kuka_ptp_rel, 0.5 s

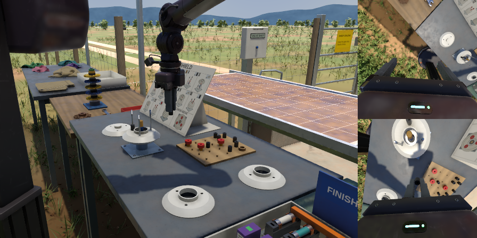R joints 90 66 -113 126 -71 -13 67, 343 -256 174, 0 0 -100, 98 -17 0, 14. L joints -26 136 32 104 -76 38 132, 462 317 443, 0 0 -100, 0 -100 0, 110. Torso joints 909. Base. Camera -511 -593 440, 89 32 -32, 34 -94 0

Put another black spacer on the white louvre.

R: PTP_REL {A1 1.97, A2 -20.07, A3 -1.52, A4 3.64, A5 0.10, A6 -0.21, A7 23.40}
R: GRIP(0.1)
L: PTP_REL {A1 0.16, A2 0.10, A3 0.10, A4 0.05, A5 -0.15, A6 0.14, A7 0.06}
SET_torso({t1 -1.1})
